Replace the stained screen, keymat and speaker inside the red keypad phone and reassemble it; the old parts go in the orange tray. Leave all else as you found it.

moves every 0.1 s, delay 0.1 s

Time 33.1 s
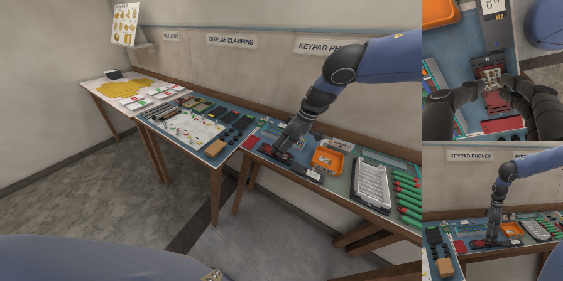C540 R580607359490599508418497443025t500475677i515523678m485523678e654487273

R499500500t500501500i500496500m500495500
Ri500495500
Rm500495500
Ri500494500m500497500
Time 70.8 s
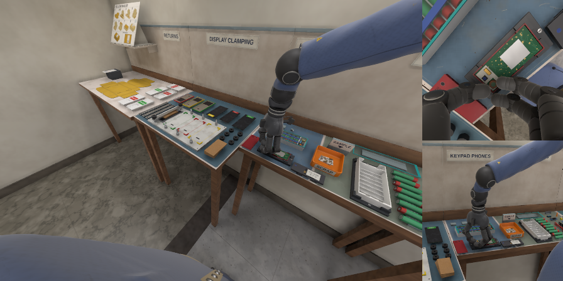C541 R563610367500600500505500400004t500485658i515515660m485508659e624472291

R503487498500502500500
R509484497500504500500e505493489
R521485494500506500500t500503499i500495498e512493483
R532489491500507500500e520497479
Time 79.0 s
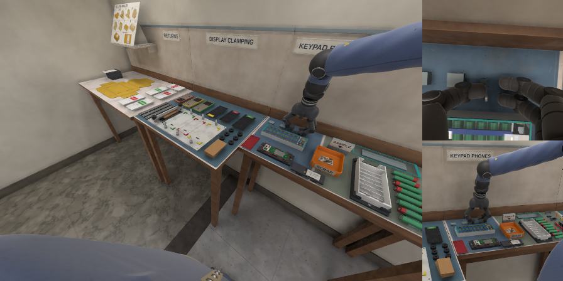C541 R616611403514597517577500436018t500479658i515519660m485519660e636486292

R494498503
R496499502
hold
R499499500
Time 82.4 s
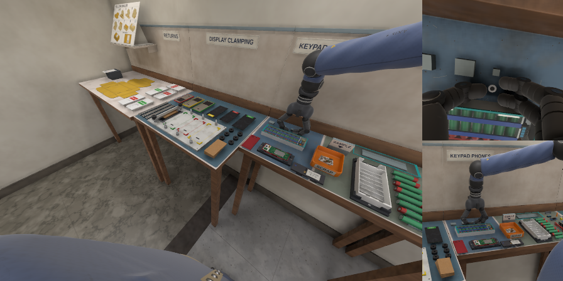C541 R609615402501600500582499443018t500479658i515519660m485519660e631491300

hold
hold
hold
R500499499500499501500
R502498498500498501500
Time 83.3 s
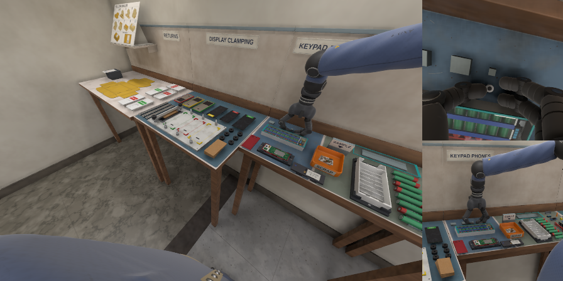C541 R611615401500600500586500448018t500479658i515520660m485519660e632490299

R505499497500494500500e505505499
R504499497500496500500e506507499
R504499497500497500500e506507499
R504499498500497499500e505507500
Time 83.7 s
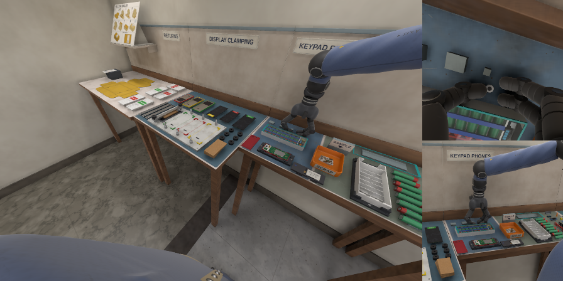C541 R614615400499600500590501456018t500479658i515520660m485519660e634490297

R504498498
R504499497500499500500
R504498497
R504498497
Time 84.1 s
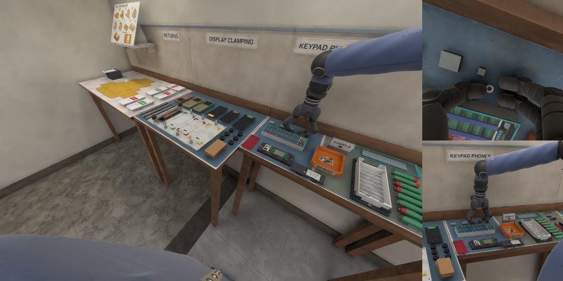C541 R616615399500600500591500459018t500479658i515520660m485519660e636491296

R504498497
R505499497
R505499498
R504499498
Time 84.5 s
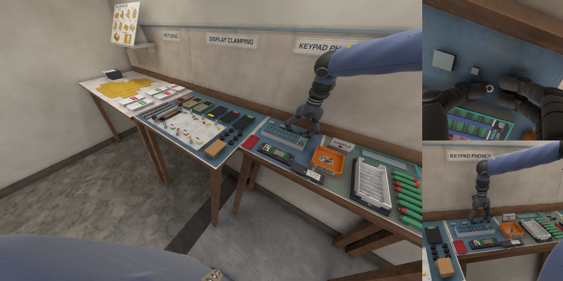C541 R618615398499600500591500459018t500479658i515520660m485519660e637491295

R503499497
R500498497
R497498498
R494498498
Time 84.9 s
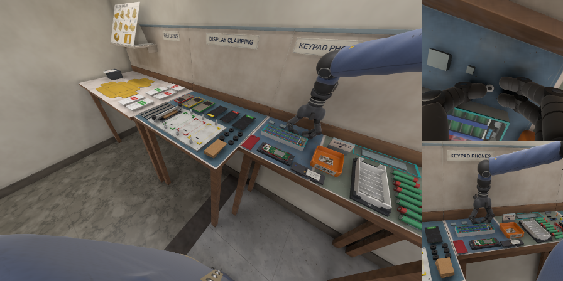C541 R619615397499600500591501459018t500479658i515520660m485519660e638491294

R494499497
R495499496
hold
hold
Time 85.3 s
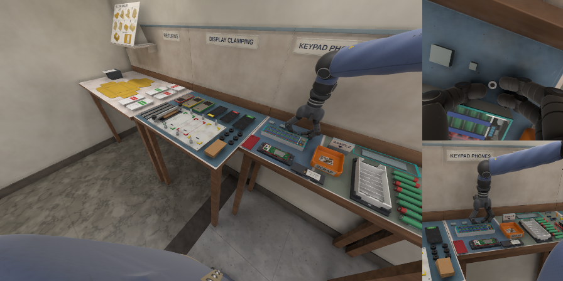C541 R618615396500600500591500459018t500479658i515520660m485519660e638491293

R499498500
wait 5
R498498499
hold
hold
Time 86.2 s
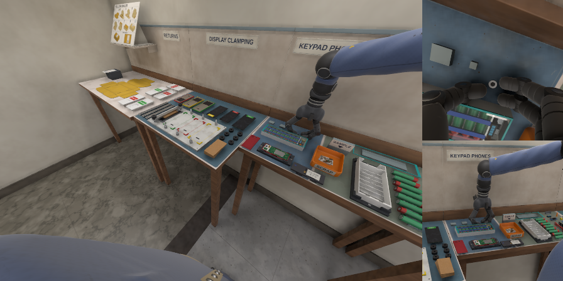C541 R617614396500600500591500459018t500479658i515520660m485519660e638491293

R498499500
hold
hold
Rt500504500i500496500m500496500
Rt500505500i500495500m500495500
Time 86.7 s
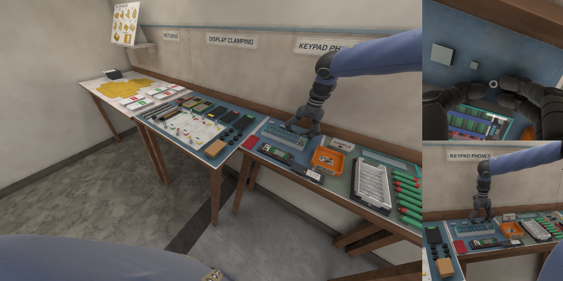C541 R617615396500600500591500459018t500479658i515520660m485519660e638491293

hold
Rt500504500i500495500m500495500
Rt500503500i500495500m500495500
Rt500503500i500495500m500495500
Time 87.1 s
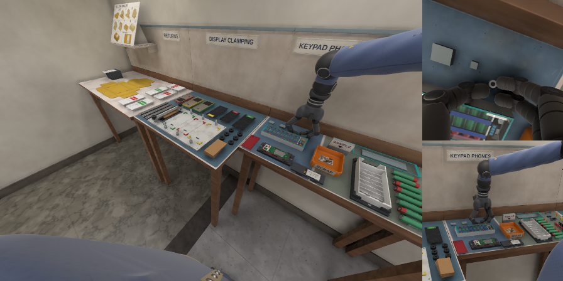C541 R617615396500600500591500459007t500484659i515515660m485514660e638491293

Rt500498500i500500499m500495500
Rt500500499i500498499m500498500
Rt500502498i500497498m500500499
Rt500505498i500496499m500499499
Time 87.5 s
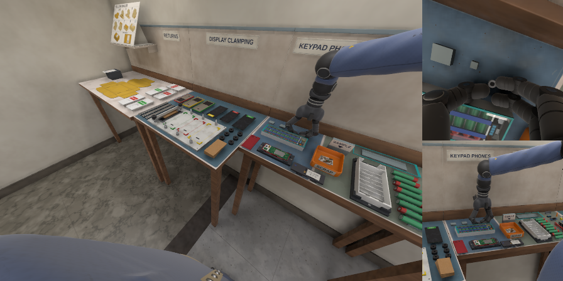C541 R617615396500600500591500459005t500484659i515514660m485509660e638491293

Ri500496498
Ri500495498
hold
hold
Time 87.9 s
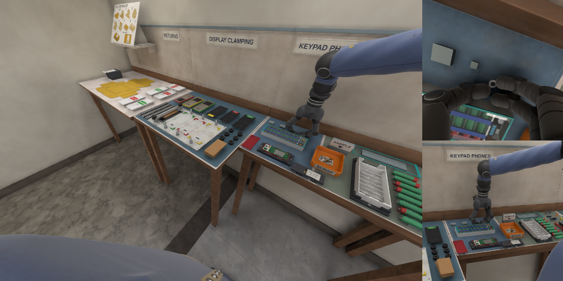C541 R617614396500600500591500459004t500485659i515514661m485508659e638491293

R499497500
R499494500
R499487499
R497481498500501500500
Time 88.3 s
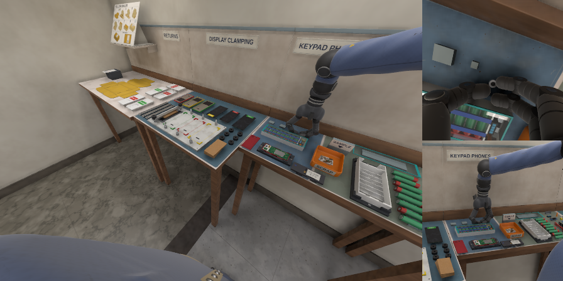C541 R617613396499600500591500459004t500485659i515514661m485508659e638490293

R489477495500505500500
R479479490500510500500
R467486482500516499500
R457494477500520500500
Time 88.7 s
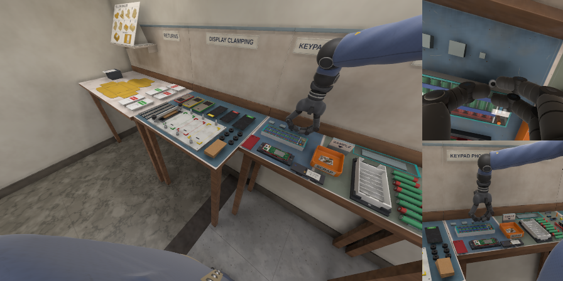C541 R611605393500600500586501449004t500485659i515514661m485508659e638486290

R452498475500523500500
R452500475499526500500e502505502
R451500475499527501500e500505504
R451499475499527501500e499506505
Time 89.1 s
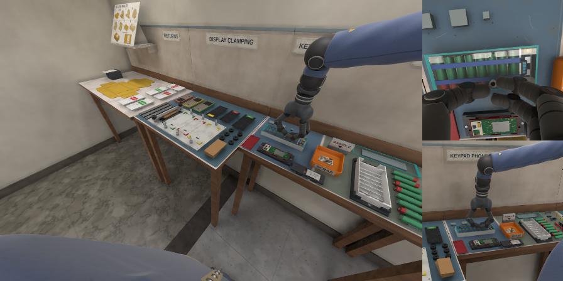C541 R592605382501600501563500422004t500485659i515514661m485508659e640486289

R451499475499526501500e498506506
R452499476499526501500e497507508
R458499478499524500500
R465500482499522500500
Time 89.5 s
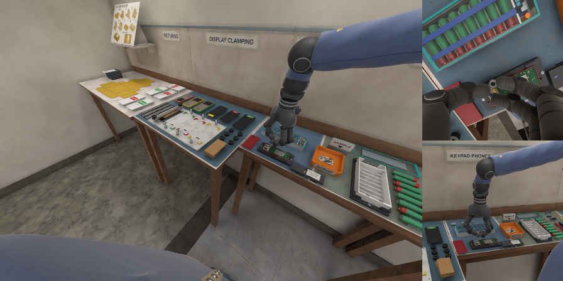C541 R572605372500600501529500404004t500485659i515514661m485508659e639487291

R475503487500518501500
R485506493500514501500t500503498i500494496
R494505497
R498501499499502500500
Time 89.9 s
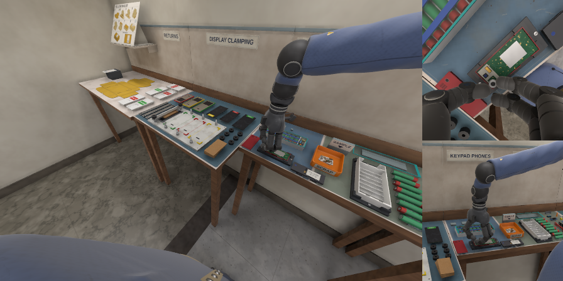C541 R563607367500600501505501400004t500485659i515514661m485508659e638490294

hold
hold
R499503500
R499506501
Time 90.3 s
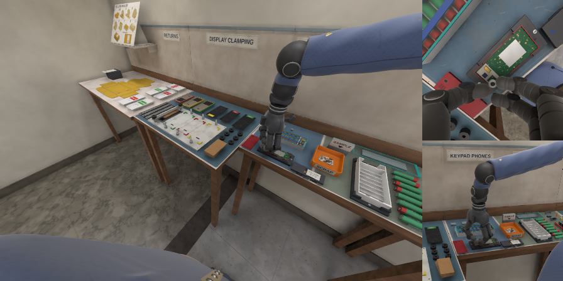C541 R563607367500600500505500400004t500485659i515514661m485508659e638491295

R499506501
R498504500
R498503499
R499503499
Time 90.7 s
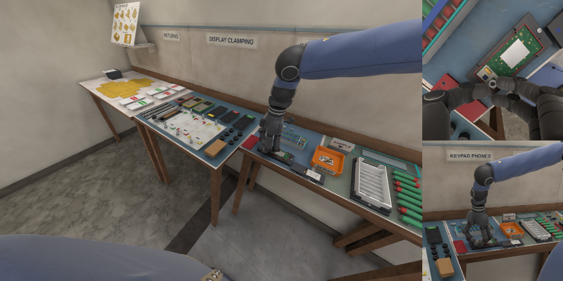C541 R563610367500600500505500400004t500485659i515514661m485508659e638492295

hold
R499500500
hold
hold
R499499500
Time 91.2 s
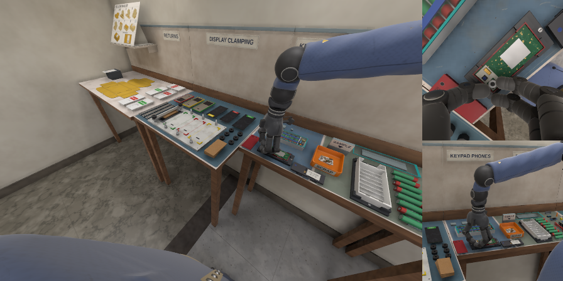C541 R563610367500600500505500400004t500484659i515514660m485508659e638493296

Rt500502499i500496498
Rt500501500i500498500
Rt500499500i500501500m500501500
Rt500498500i500502500m500503500
R498499500t500496500i500504500m500504500
Rt500495500i500505500m500505500
hold
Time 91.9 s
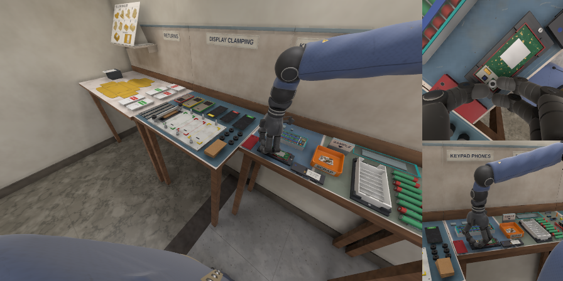C541 R563610367500600500505500400008t500483659i515516660m485510659e638493296

Rm500502500
Ri500499500
Rt500501500i500499500m500504500
Rm500504501
hold
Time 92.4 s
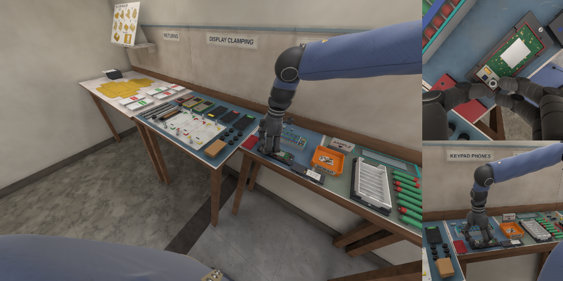C541 R563610367500600500505500400015t500479659i515518660m485515659e638493296

Rm500502501
R499498499
R499494499
R499488500e499492496
R499480500e494479492
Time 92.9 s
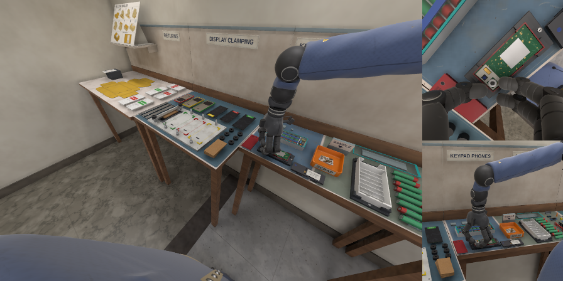C541 R563609367500600500505500400015t500480659i515518660m485518660e638493295

R499474500e489470488
R498476500e492476490
R499484500e497489494
R499492500e500497498
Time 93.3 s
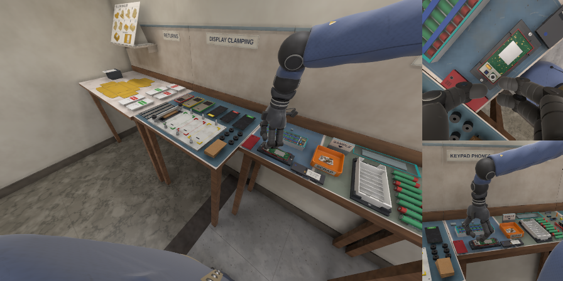C540 R563600367500600500505500400015t500480659i515518660m485518660e634482292

hold
hold
Rt500497503i500503503m500503503
Rt500482514i500518513m500518513
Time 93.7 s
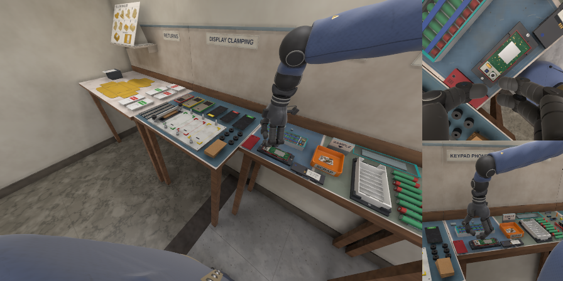C541 R563599367500600500505500400015t500480659i515518660m485518660e634481291

Rt500459521i500544521m500544521
Rt500441516i500559516m500559516
Rt500449505i500553505m500553505
Rt500468497i500531497
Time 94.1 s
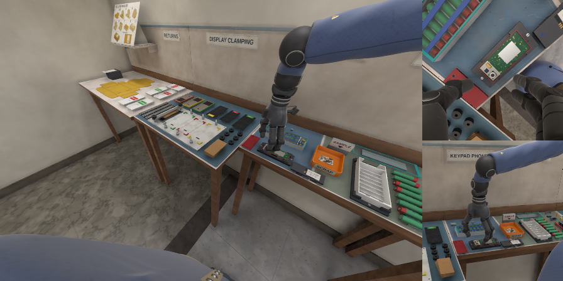C541 R563599367500600500505500400093t500442680i515558681m485557681e634481291

Rt500485496i500514496m500515496
Ri500505498
Rm500503499
hold
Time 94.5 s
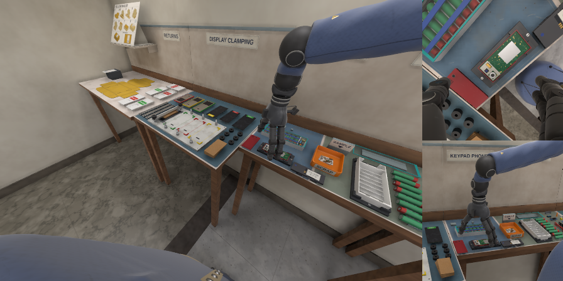C541 R563599367500600500505500400152t500409677i515589678m485590678e634481291

R500499499500501500500t500508500i500491500m500491500
R502499497500503500500t500512500i500488500m500488500
R506499493500506500500t500511500i500489500m500489500
R509499490500507500500t500509499i500489499m500489499
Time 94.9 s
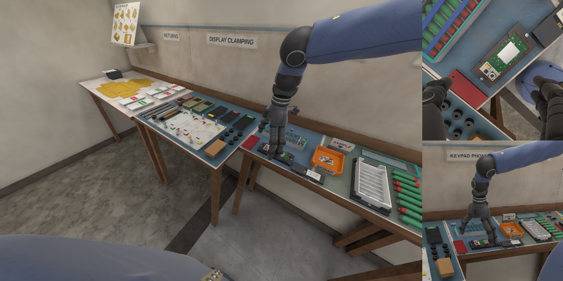C541 R564599367500600500503500400144t500416677i515582679m485582679e635481290

R512499488500508500500t500507500i500489500m500489500
R514500485500510500500t500506500i500489500m500489500
R516500484500511500500t500506500i500488500m500488500
R517499483499510500500t500507500i500488500m500488500e516502484
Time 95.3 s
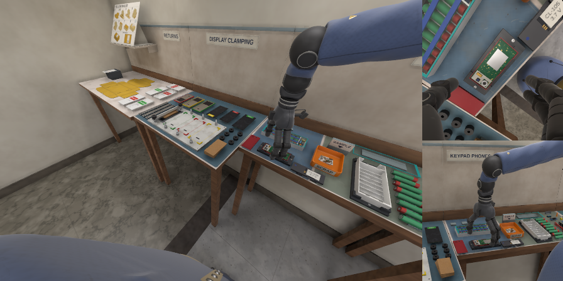C541 R569599362500600500490500400121t500426677i515569678m485569678e641483285

R516499483499510500500t500507500i500488500m500488500
R515500484500510500500t500508500i500488500m500488500
R516500484500510500500t500509500i500488500m500488500
R517500484499510499500t500509500i500488500m500488500
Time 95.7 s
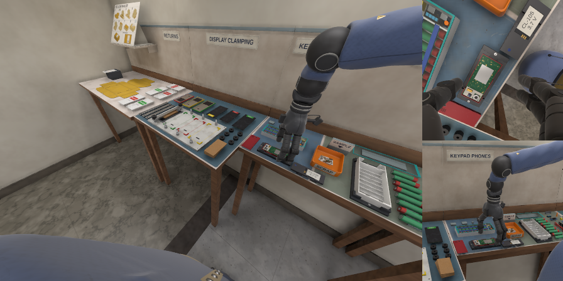C540 R575599356499600500477500403101t500433677i515556678m485557678e648484278

R516499483499510499500t500509500i500488500m500488500
R516499484499510500500t500510500i500488500m500488500e515503482
R516500484500510500500t500509500i500488500m500488500e512498480
R516500483500510500500t500511500i500488500m500488500e507490478
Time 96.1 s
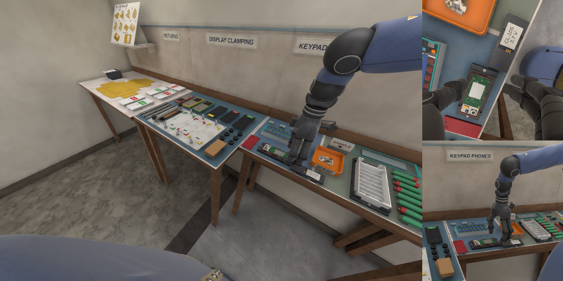C540 R584600348499600500461499408073t500445677i515540678m485541678e654485271

R516501483499511500500t500512500i500494500m500489500e507490478
R516501484499511500500t500512500i500495500m500495500e510498481
R514504486500510500500t500512500i500496500m500496500e513506484
R511507488500509500500t500513500
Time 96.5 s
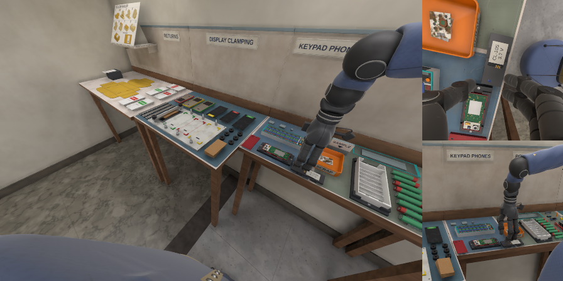C540 R591601341499600499447499415048t500459677i515530678m485528678e658482262

R507508492500507500500t500502499i500497499m500496499
R503507496499506499500t500504498i500495499m500495499
R500505498499504499500t500502500i500499500m500499500
R499502499500502500500t500506500i500498500m500499500
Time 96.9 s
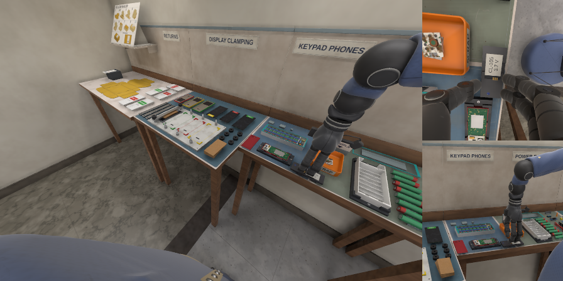C540 R595604338499600499437499422035t500467676i515526678m485525678e661485259

Rt500507499i500498499m500498499
Rt500502500i500501500m500502500
hold
R499500501t500498501m500503501
